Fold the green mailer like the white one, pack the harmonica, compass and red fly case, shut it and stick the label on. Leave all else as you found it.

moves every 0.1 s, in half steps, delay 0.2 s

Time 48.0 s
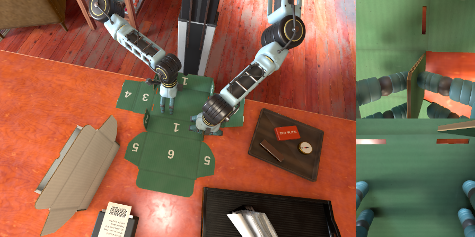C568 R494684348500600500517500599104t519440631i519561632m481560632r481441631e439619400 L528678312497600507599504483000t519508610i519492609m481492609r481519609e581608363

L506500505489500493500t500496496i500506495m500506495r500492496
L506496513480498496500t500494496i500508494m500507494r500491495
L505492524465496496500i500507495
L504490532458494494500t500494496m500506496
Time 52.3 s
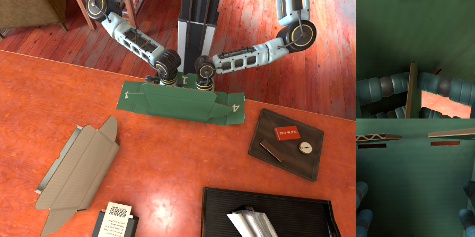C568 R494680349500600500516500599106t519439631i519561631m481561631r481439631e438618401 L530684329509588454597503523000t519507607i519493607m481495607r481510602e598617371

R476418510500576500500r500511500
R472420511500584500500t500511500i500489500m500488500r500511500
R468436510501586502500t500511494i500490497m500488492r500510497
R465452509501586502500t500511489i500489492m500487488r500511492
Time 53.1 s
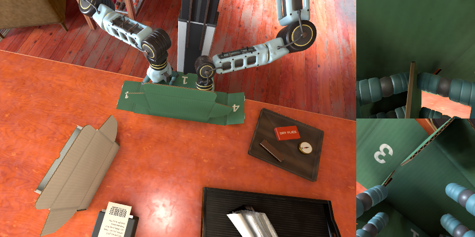C568 R484662352501600500586500550049t519470615i519535620m481531616r481465620e430618405 L530684329508588454597503523000t519507607i519493607m481495607r481510602e598617371

R458490507501584502500t500508497i500492494m500491496r500509494
R462496505501578502500t500503499i500492497m500497499r500508497
R474524504501560502500t500503500i500497499m500496500r500503499
R490554501500538500500t500501500i500499499m500499500r500501499
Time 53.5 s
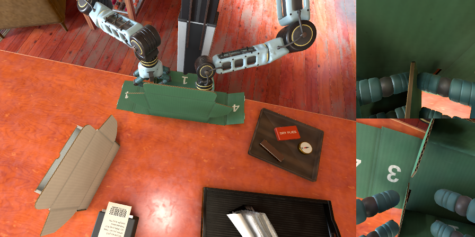C568 R478660353500600500600500509029t519479609i519524610m481522609r481476610e428619408 L530684329509588454597503523000t519507607i519493607m481495607r481510602e598617371

R503574501500518500500t500503499i500497498m500496498r500503498
R506578500t500501500i500499500m500499500r500501500
R506578500t500502499i500496498m500496498r500504498
R504574501t500500501i500499501m500500501r500501501
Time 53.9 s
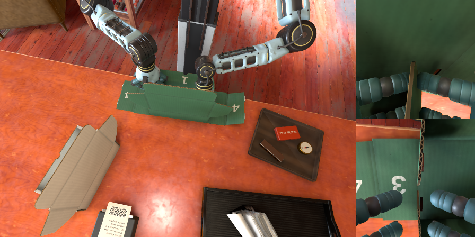C568 R476670353500600500599500487023t519481609i519520608m481519608r481480608e428623412 L530684329509588454597503523000t519507607i519493607m481495607r481510602e598617371

R503552501
R503526501i500500501m500501501r500500501
hold
hold
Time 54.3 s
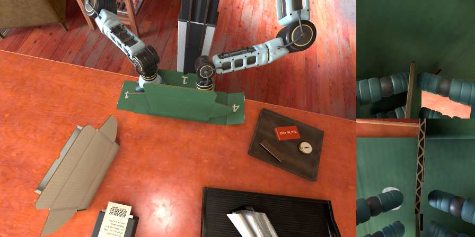C568 R476680353500600500599500487022t519481610i519519609m481519609r481481609e430625413 L530684329509588454597503523000t519507607i519493607m481495607r481510602e598617371

hold
Rt500506500i500495500m500495500r500505500
hold
Rt500506499i500495500m500495500r500505500
Rt500506499i500495500m500495500r500505500
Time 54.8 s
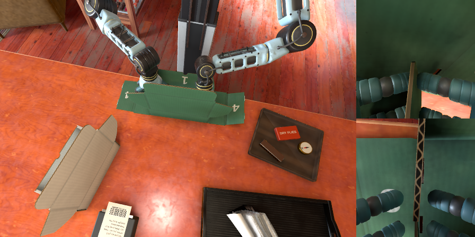C568 R476680353500600500599500487017t519484610i519517609m481517609r481483609e430625413 L530684329509588454597503523000t519507607i519493607m481495607r481510602e598617371

Rt500505500i500495500m500495500r500505500
Rt500505500i500495500m500495500r500505500
Rt500505500i500495500m500495500r500505500
Rt500504500i500495500m500495500r500505500 Li500508495m500502500r500500502
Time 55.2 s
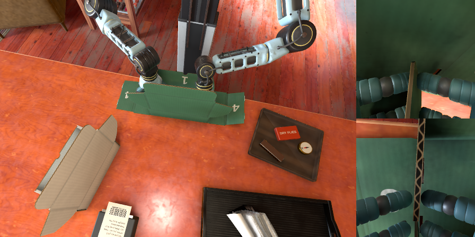C568 R476680353500600500599500487005t519490609i519512609m481512609r481488609e430625413 L530684329509588454597503523000t519507607i519493607m481495607r481510602e598617371

Rt500499500i500500499m500495500r500505500
Rt500501498i500497497m500498498r500502498
Rt500504496i500494495m500496495r500504495
Rt500506496i500492495m500494494r500507494 Lt500496499r500499500
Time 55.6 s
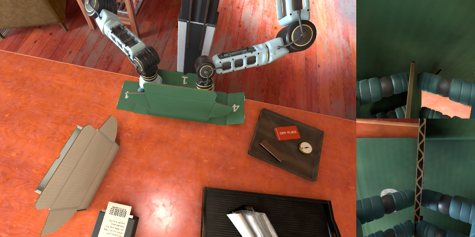C568 R476680353500600500599500487001t519493610i519509610m481508610r481492610e430625413 L530685329509588454597503523000t519507607i519493607m481495607r481510603e598617371

Rt500505497
R504498501i500494496
R506500498r500506496
R506508494
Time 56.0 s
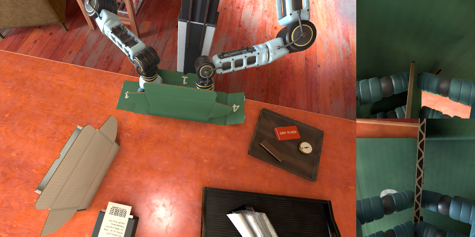C568 R476681353500600500599500487000t519494608i519508609m481507609r481493609e430625413 L530684329509588454597503523000t519507608i519493607m481495607r481510604e598617371

R505518488
R502526485
R499534484
R497536484 L501506497
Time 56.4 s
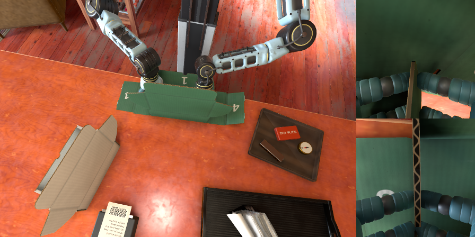C568 R477682352500600500599500487000t519494608i519508608m481507607r481493608e431626412 L531685329509588454597503523000t519507608i519493608m481495608r481510604e598617371

R496532489
R496524495
hold
hold
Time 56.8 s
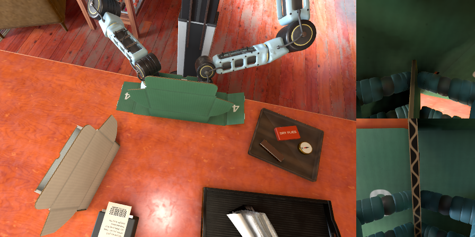C568 R477685349500600499599500487000t519494608i519508608m481507606r481493607e433626412 L531685329509588454597503523000t519507609i519493608m481495608r481510603e598617372

Rt500503498m500495499r500504498 L499502498
hold
Lt500495496i500508493r500498499
L502500499502500499500t500497498i500504497m500501500r500499500
L504500501506502498500t500500501i500500501m500499500r500500501
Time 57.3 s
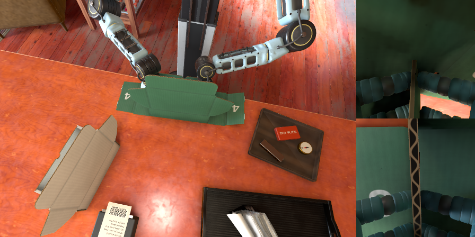C568 R477685349500600499599500487000t519494608i519508608m481507606r481493606e433626412 L531685329509588453597503523000t519507609i519493609m481495608r481510603e598617372

L507498502508502498500t500502500i500498500m500498500r500502500
L509496501510502497500t500505500i500496500m500496500r500504501
L513480502506520498500t500512499i500489499m500487500r500511503
L520454502501552497500t500518499i500484499m500480500r500513506
